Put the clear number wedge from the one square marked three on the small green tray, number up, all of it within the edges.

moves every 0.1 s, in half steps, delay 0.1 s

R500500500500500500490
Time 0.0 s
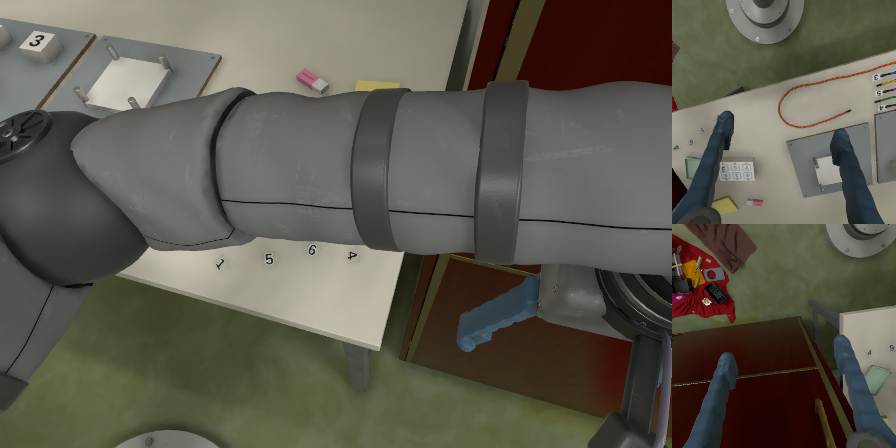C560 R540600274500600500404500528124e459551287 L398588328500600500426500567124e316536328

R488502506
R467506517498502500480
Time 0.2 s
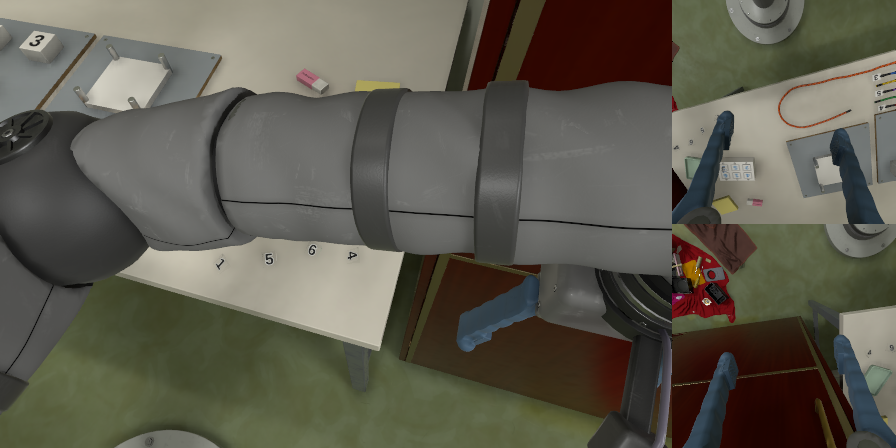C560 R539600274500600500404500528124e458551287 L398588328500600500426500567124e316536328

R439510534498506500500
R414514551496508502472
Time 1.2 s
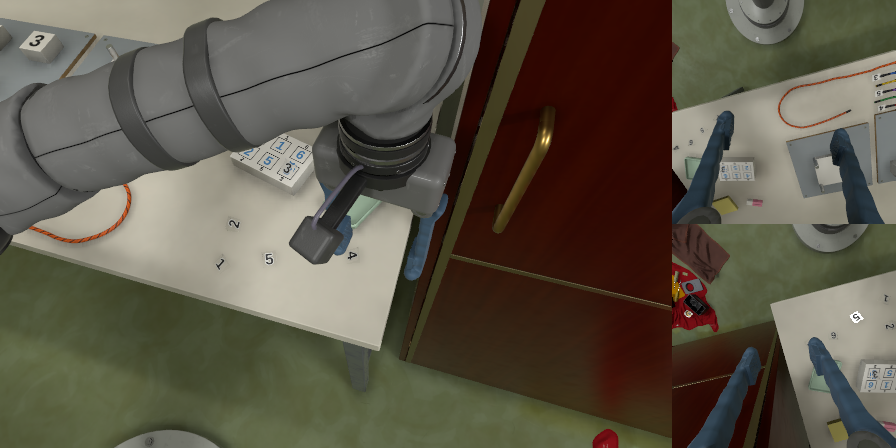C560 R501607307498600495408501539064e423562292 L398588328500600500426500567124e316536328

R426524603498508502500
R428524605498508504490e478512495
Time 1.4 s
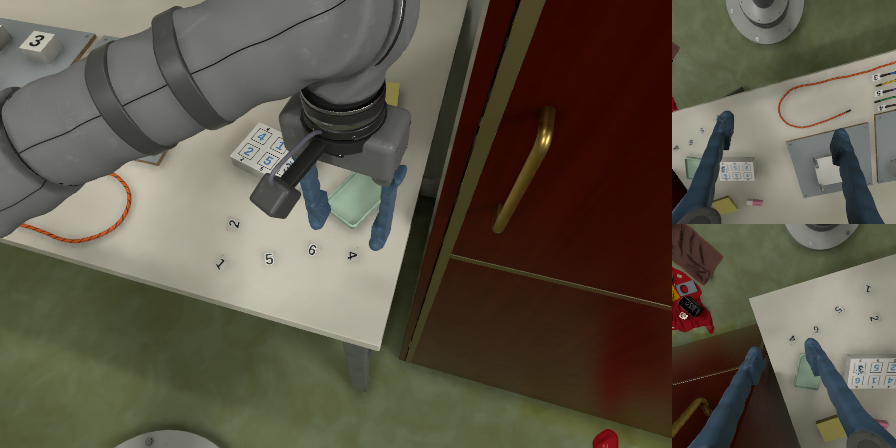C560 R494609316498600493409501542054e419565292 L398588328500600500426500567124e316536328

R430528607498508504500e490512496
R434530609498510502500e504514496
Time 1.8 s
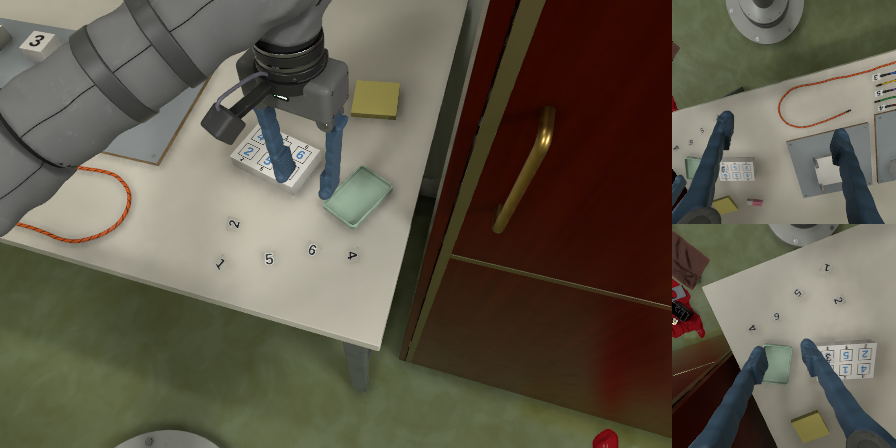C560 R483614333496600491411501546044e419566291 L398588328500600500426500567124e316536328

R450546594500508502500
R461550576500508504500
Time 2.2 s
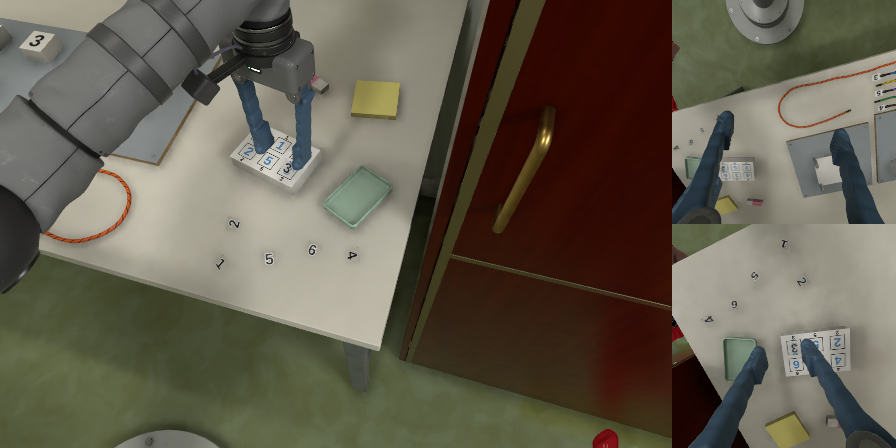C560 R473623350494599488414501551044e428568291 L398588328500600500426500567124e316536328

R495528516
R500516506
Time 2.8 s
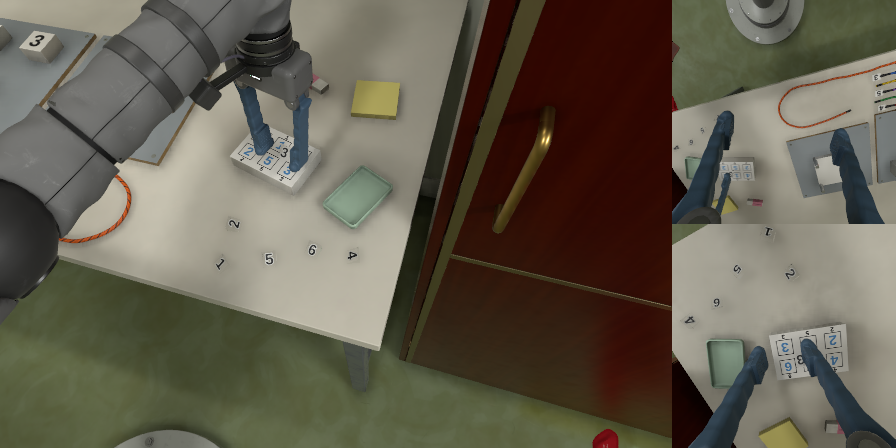C560 R473627352494599490415500553044e429569290 L398588328500600500426500567124e316536328

R495504534500496500500
R496518542500494500500
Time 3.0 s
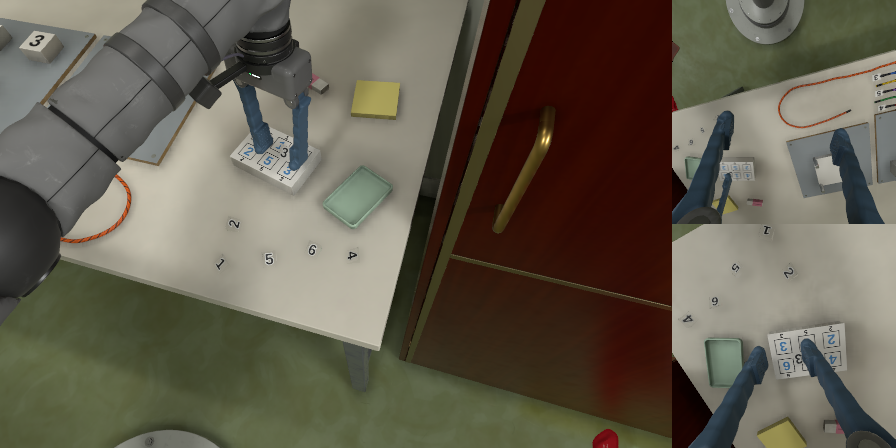C560 R472627354494599489415500552044e430569290 L398588328500600500426500567124e316536328

R497534536500492500500
R497540524502492502500
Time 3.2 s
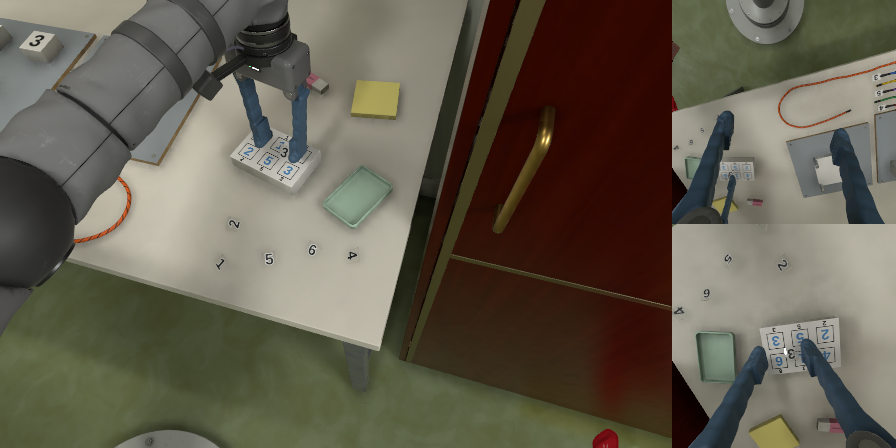C560 R472630358494599488413501550044e438563291 L398588328500600500426500567124e316536328

R498536512504492502500
R500528506504494500500
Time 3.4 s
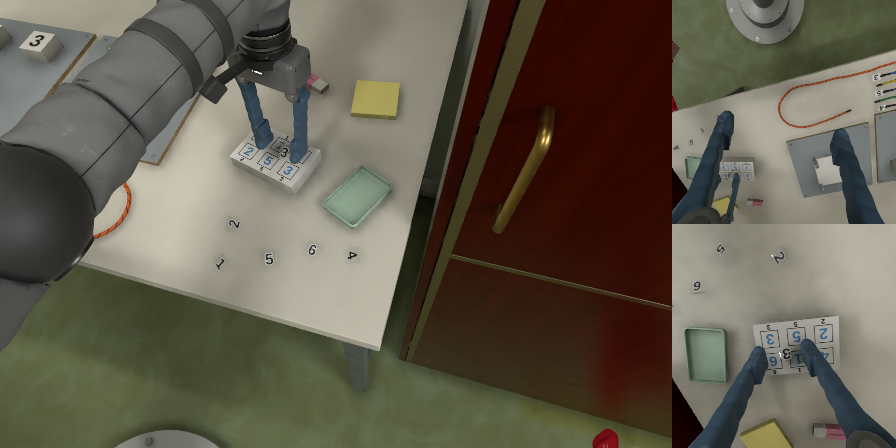C560 R471633359494599489412500548044e441562290 L398588328500600500426500567124e316536328

R500518502502496500500
R500510502
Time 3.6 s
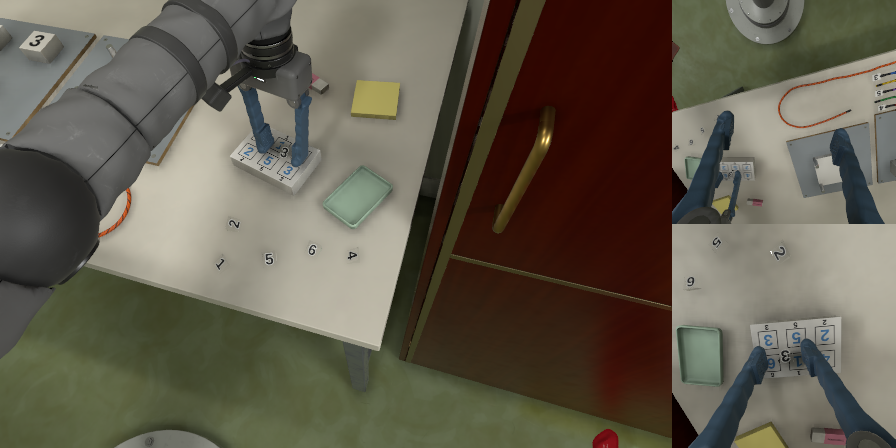C560 R471635359494599489412500547044e441563290 L398588328500600500426500567124e316536328

hold
hold
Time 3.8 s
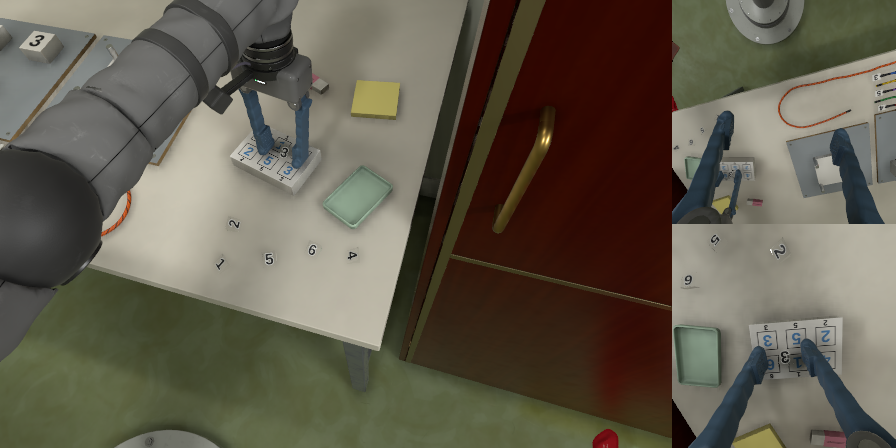C560 R471636359494599489411500546044e442563290 L398588328500600500426500567124e316536328

R502500500500500500460
R502500500500500500460
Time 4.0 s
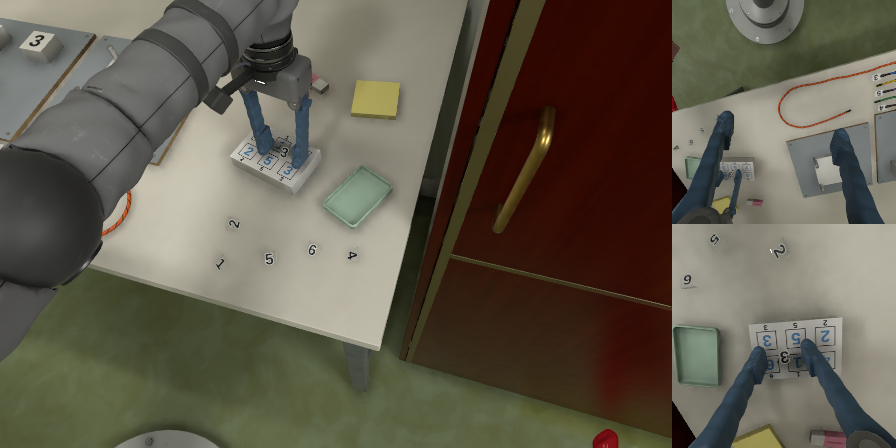C560 R471636359494599489411500546044e442563290 L398588328500600500426500567124e316536328

R502500500500500500460
hold
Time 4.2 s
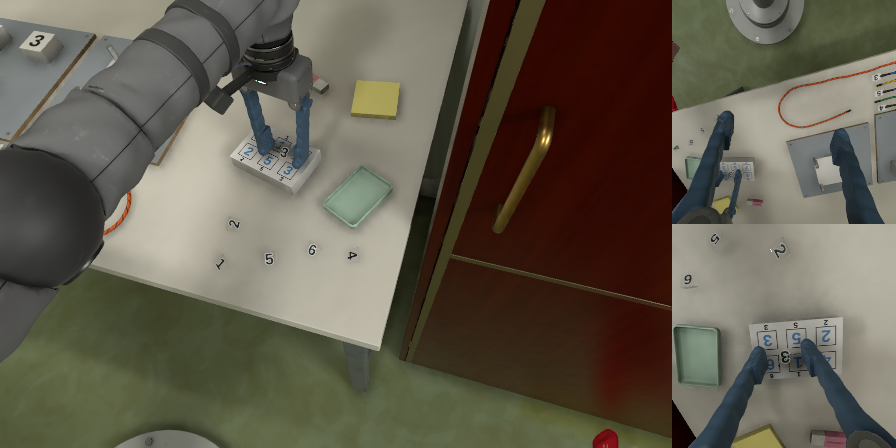C560 R472636359494599489411500546037e443562290 L398588328500600500426500567124e316536328

R500500500500500500463
hold
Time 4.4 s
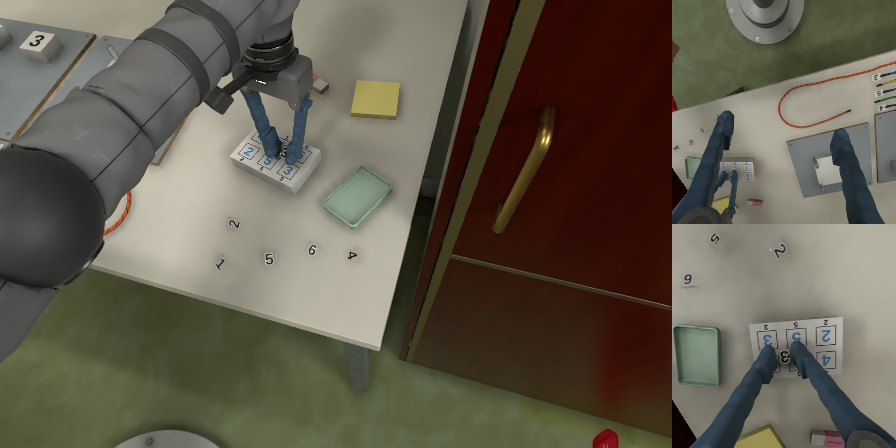C560 R472636359494599489411500546019e443562290 L398588328500600500426500567124e316536328

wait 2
R502490498
R506478496500496500500
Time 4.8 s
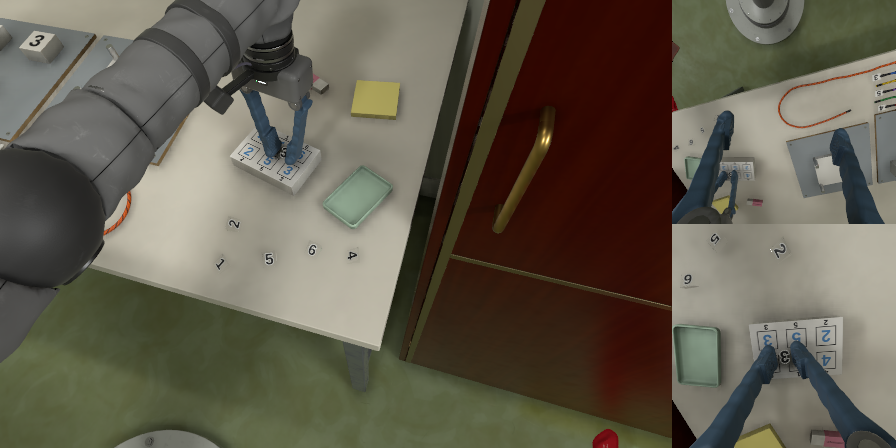C560 R472636359494599489411500546019e442562290 L398588328500600500426500567124e316536328

R521466487500484500500
R539462476500468500500
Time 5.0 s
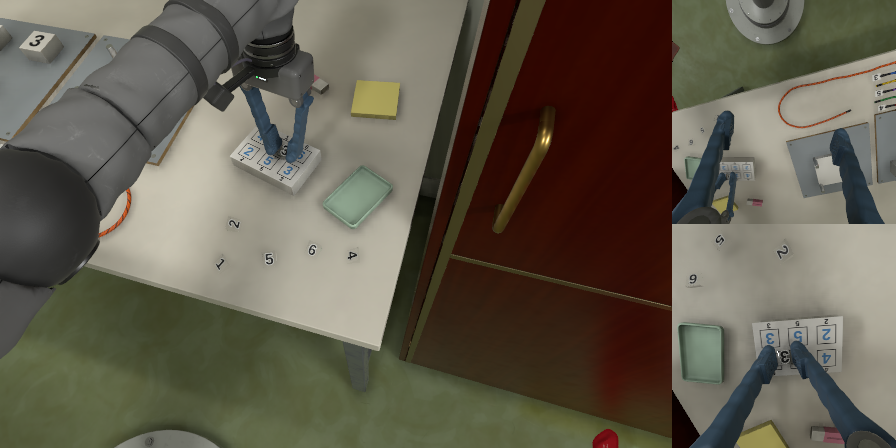C560 R473633359494599489410499543019e440563290 L398588328500600500426500567124e316536328

R562466462500452500500
R580476451498440498500
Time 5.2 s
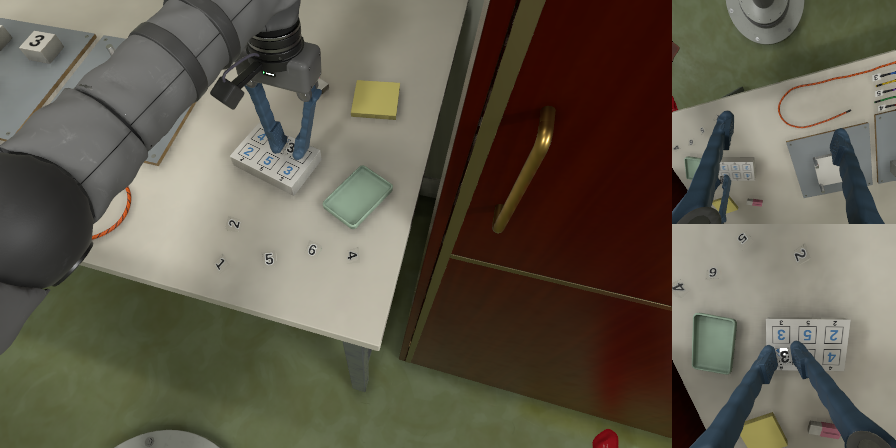C560 R476630357495599489406499535019e439564290 L398588328500600500426500567124e316536328

R588490446498432498500
R590506444498428498500
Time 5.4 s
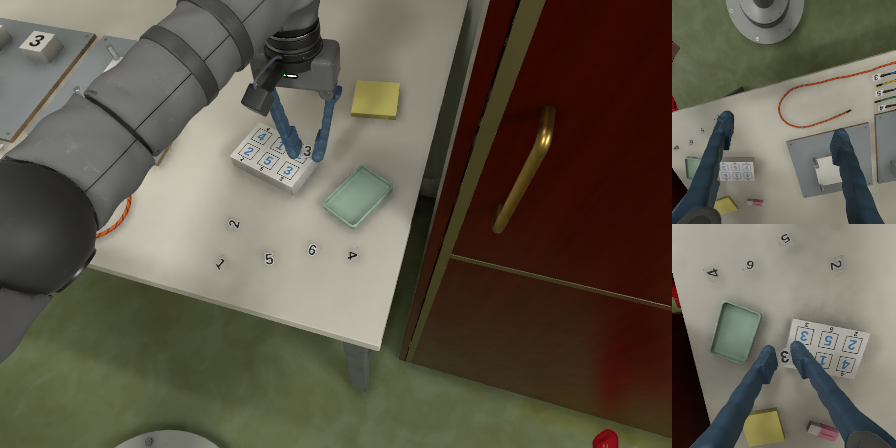C560 R484628352498599489401500516019e439565290 L398588328500600500426500567124e316536328

R580522451498428500500
R566530461498430500500
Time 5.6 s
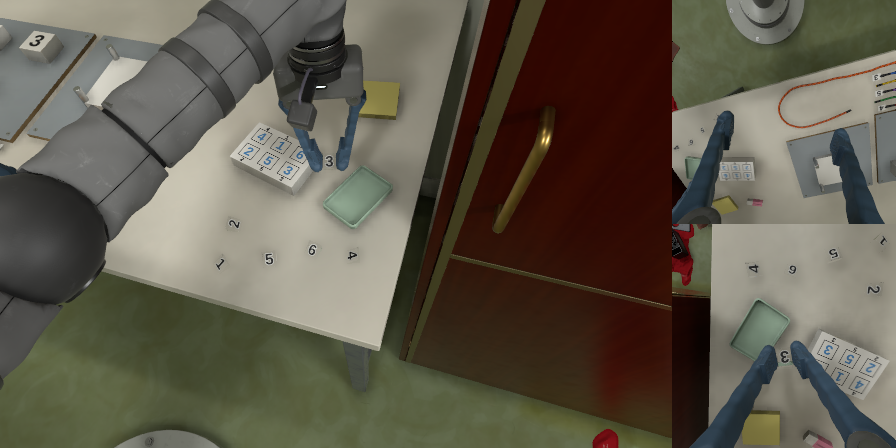C560 R494629346501599488401500488019e441569288 L398588328500600500426500567124e316536328

R541534476498440500500
R525532487500454498500
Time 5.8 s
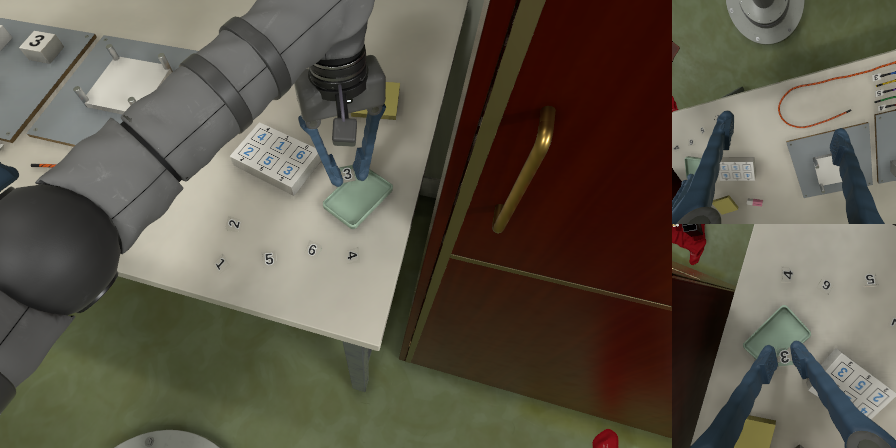C560 R498632344503599488404499472019e442570288 L398588328500600500426500567124e316536328

R510520494500474498500
hold
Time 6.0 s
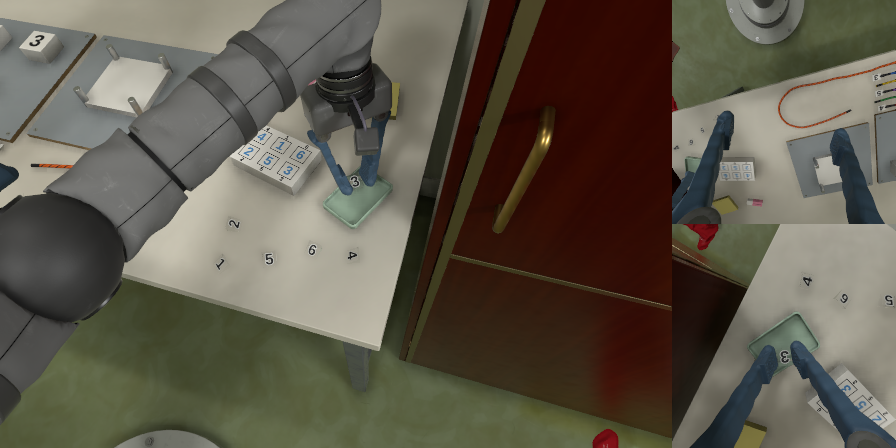C560 R499635343505599489409500459019e442572287 L398588328500600500426500567124e316536328

R500502500
hold
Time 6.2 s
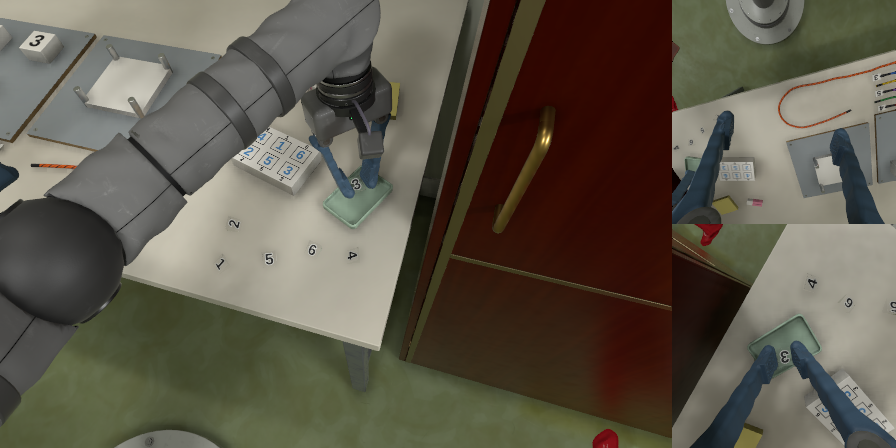C560 R500635343505599489410500457019e442573287 L398588328500600500426500567124e316536328

hold
R500512500
R502524500
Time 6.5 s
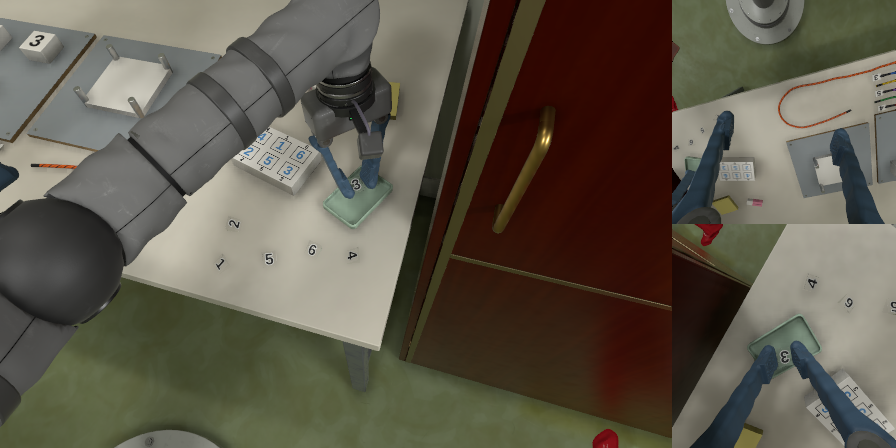C560 R500635343505599489410500457019e442573287 L398588328500600500426500567124e316536328

R502530500
R502526500
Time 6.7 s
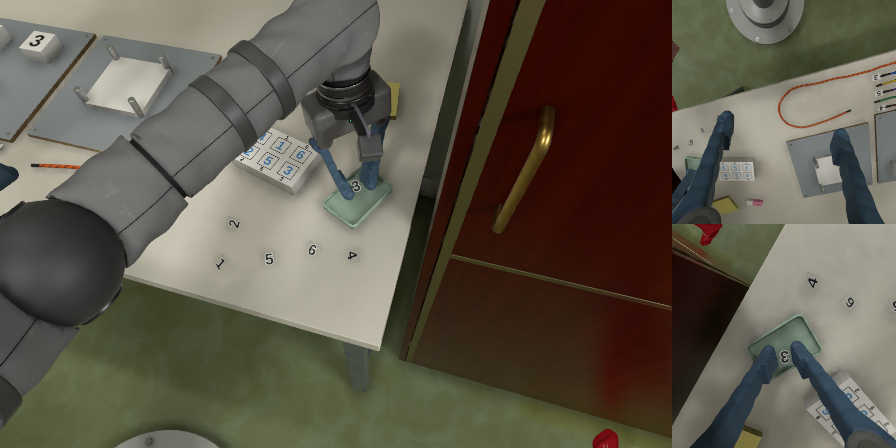C560 R500638343505599488410500457019e443574286 L398588328500600500426500567124e316536328

R500520500
R500514500
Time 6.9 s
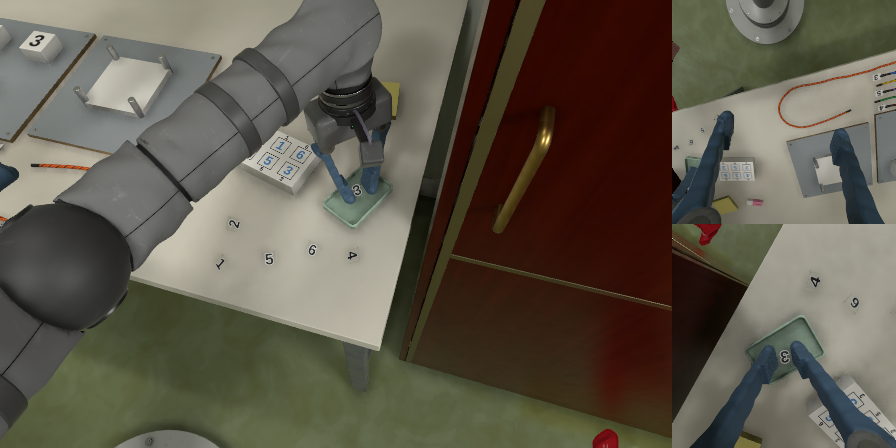C560 R500640343505599489410500457019e443574286 L398588328500600500426500567124e316536328

hold
hold
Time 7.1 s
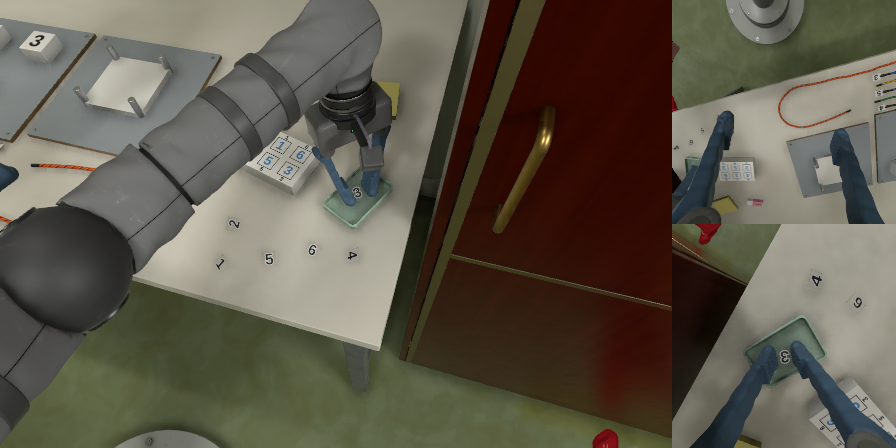C560 R500641343505599489410500457019e443575286 L398588328500600500426500567124e316536328

hold
R500500500500498500510
hold
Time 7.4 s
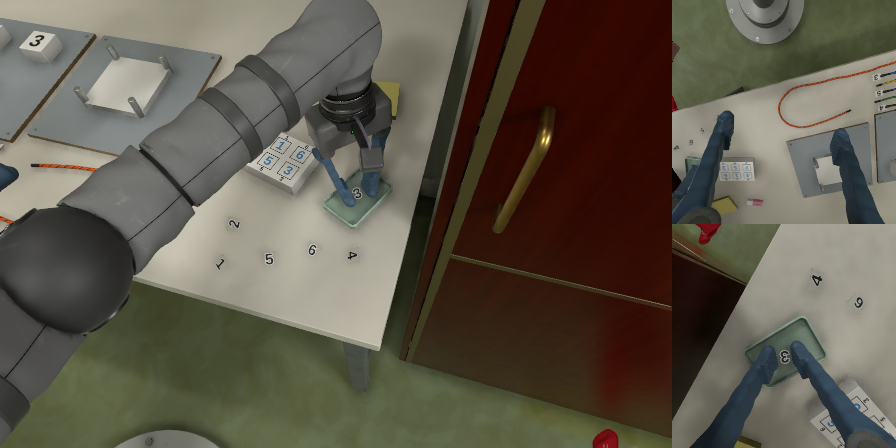C560 R500641343505599489410500457019e443575286 L398588328500600500426500567124e316536328

hold
hold
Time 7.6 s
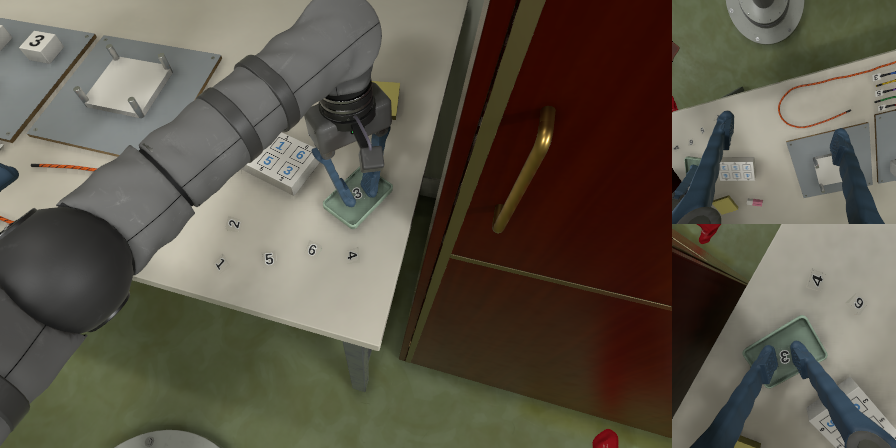C560 R500641343505599489410500457019e443575286 L398588328500600500426500567124e316536328

hold
hold
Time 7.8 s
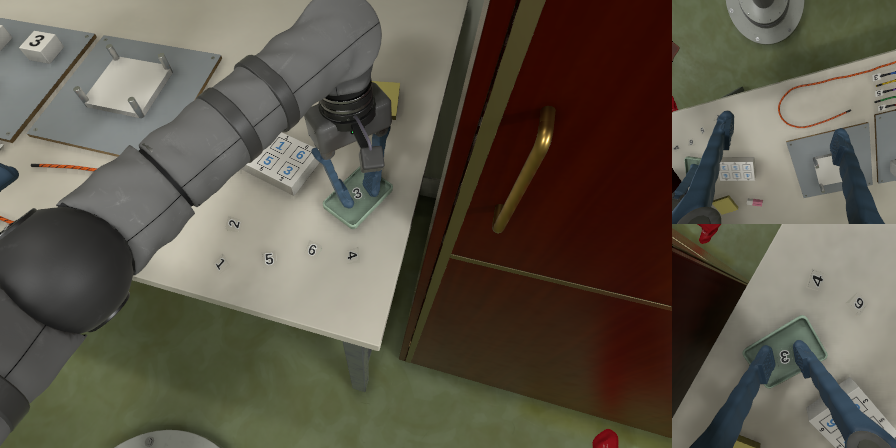C560 R500641343505599489410500456029e443575286 L398588328500600500426500567124e316536328

R500494500
R500480500
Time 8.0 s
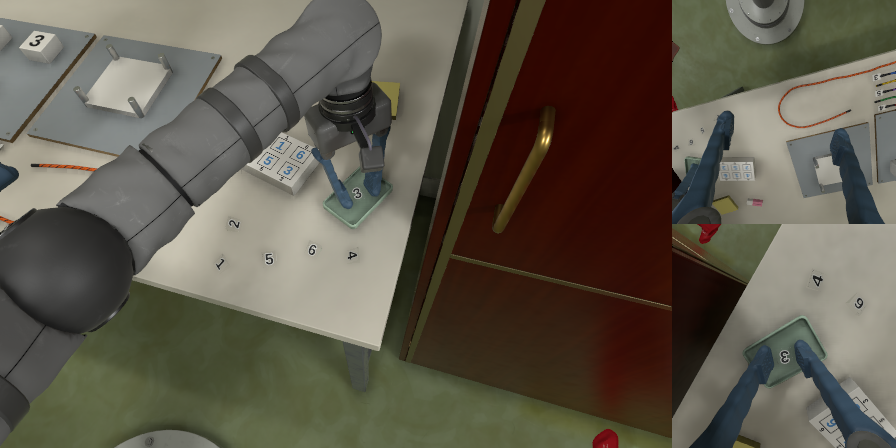C560 R500641343505599489410500456029e443575286 L398588328500600500426500567124e316536328

R500454502
R500426500
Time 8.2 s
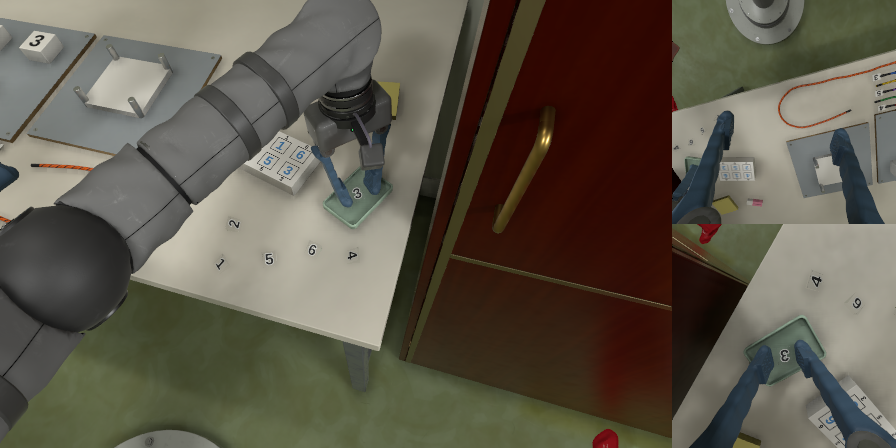C560 R500638343506599489410500456029e442574286 L398588328500600500426500567124e316536328

R500402500500500500527
R500388500
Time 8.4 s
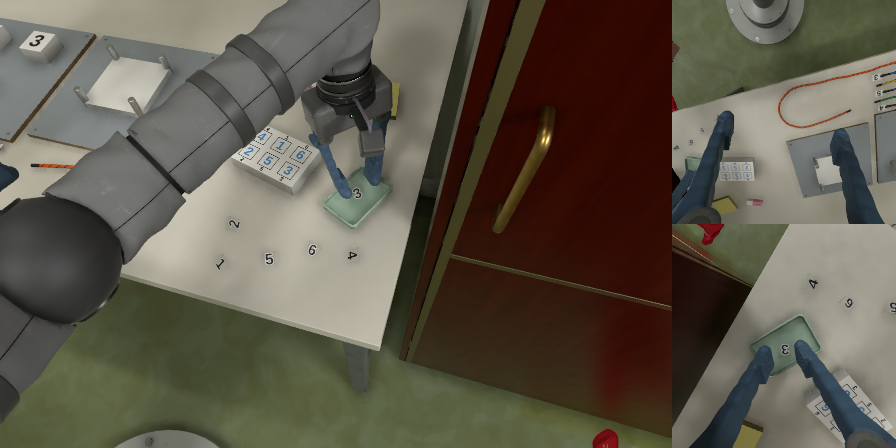C560 R500630343506599489410500456029e441571288 L398588328500600500426500567124e316536328

R500394500
R500412500
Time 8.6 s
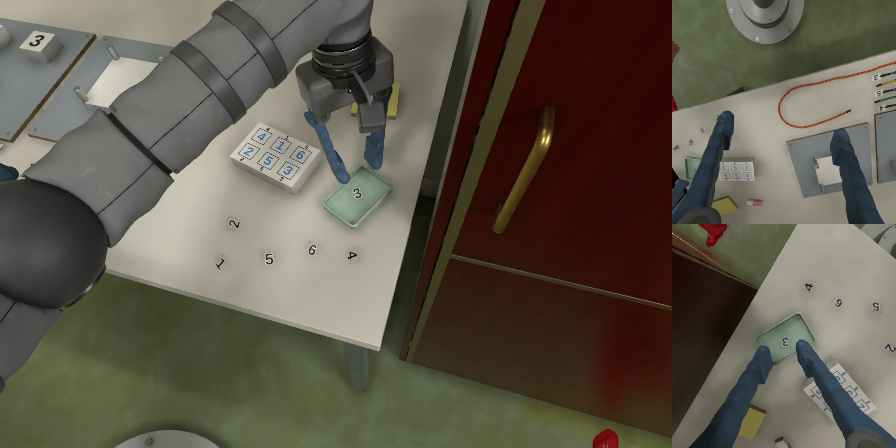C560 R500622343506599490410501456042e440569289 L398588328500600500426500567124e316536328

R500442500
R500470500
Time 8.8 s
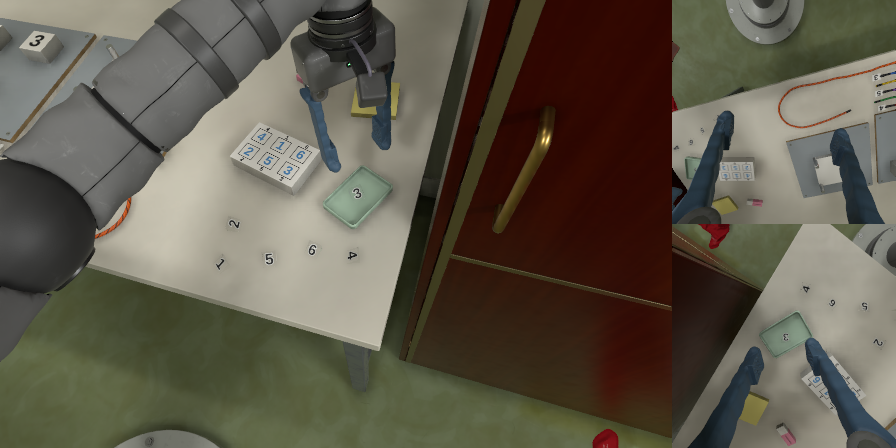C560 R500613343506599489410501456056e439564290 L398588328500600500426500567124e316536328

hold
hold
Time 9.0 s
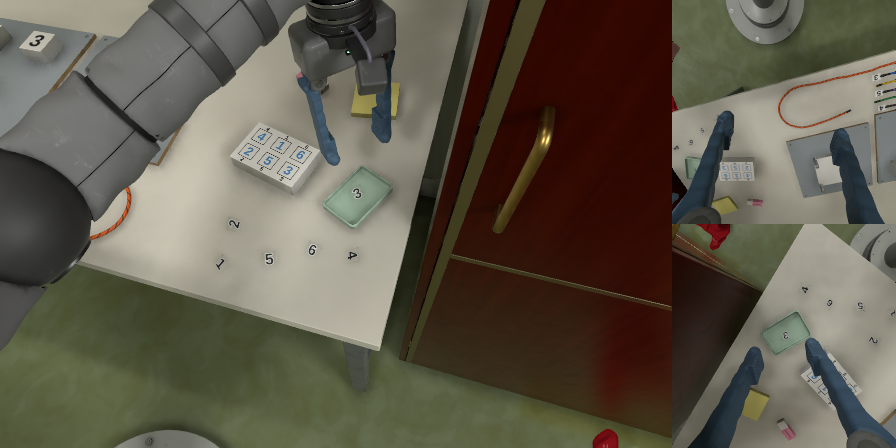C560 R500612343506599489410500456056e440563291 L398588328500600500426500567124e316536328

hold
hold
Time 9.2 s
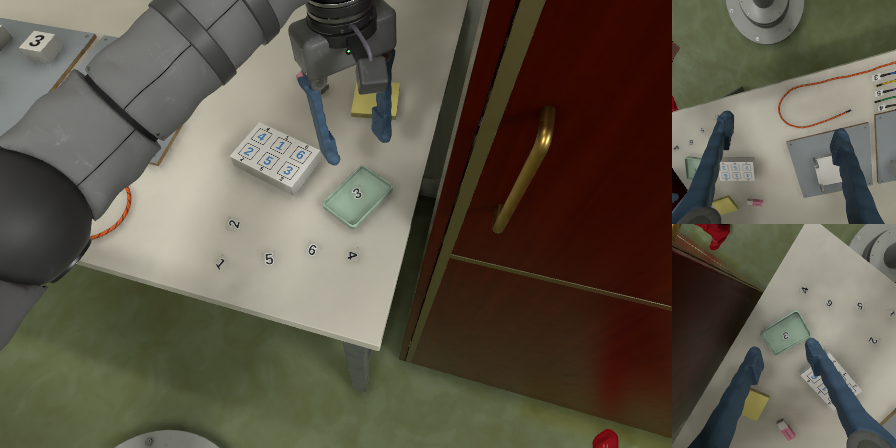C560 R500612343505599489410500456056e440563291 L398588328500600500426500567124e316536328

hold
hold
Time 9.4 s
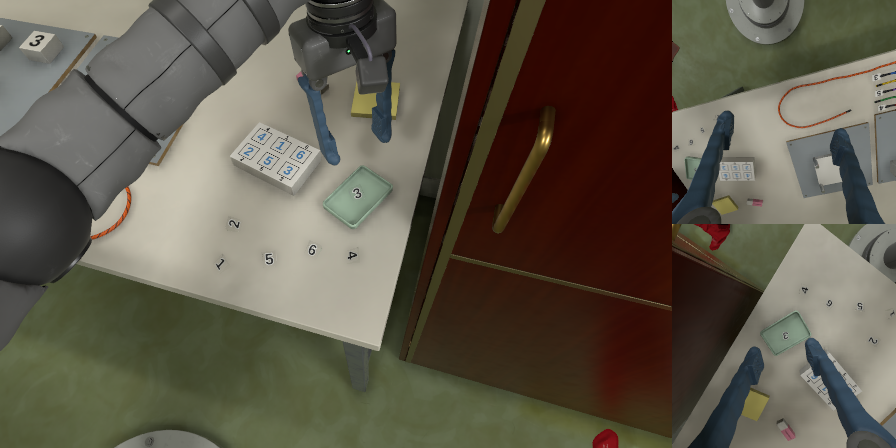C560 R500612343505599489410500456056e440563291 L398588328500600500426500567124e316536328

hold
hold
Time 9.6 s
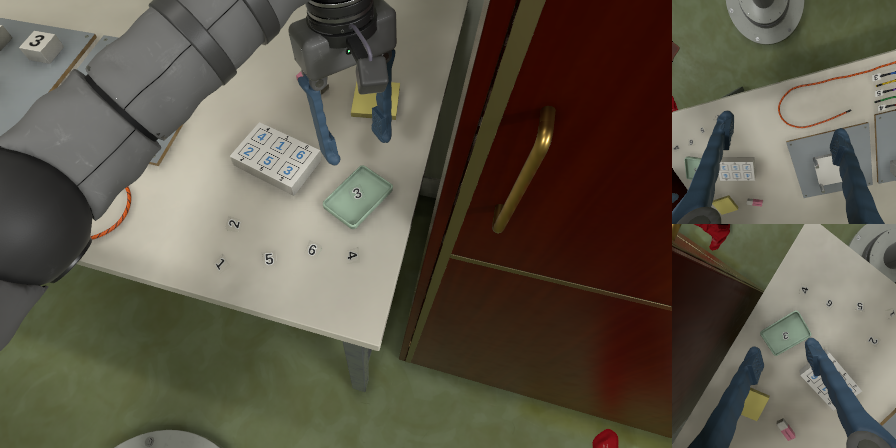C560 R500612343505599489410500456056e440563291 L398588328500600500426500567124e316536328

hold
hold
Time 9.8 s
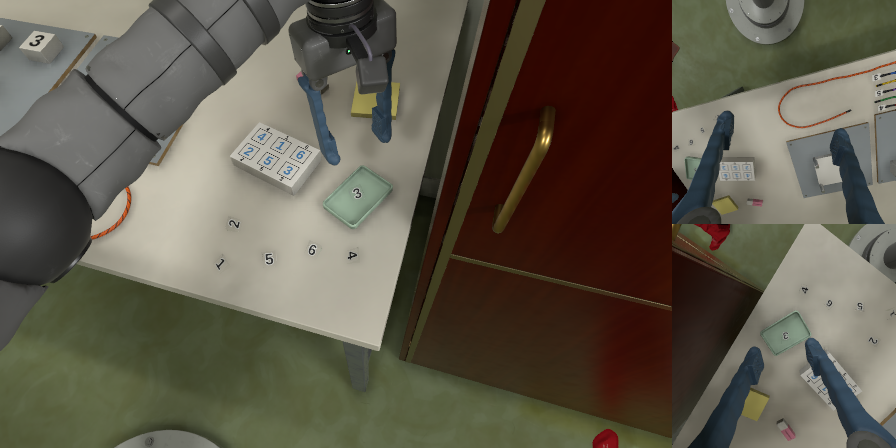C560 R500612343506599489410500456056e440563291 L398588328500600500426500567124e316536328

done
